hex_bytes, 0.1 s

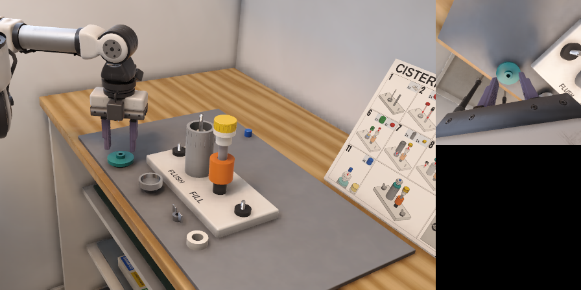R -175 538 989, 0 100 0, 100 0 -5, 44. Base. Camera 595, 3 47 88, 100 -7 0

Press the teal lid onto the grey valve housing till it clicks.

7FC80A85280080080099D800800800
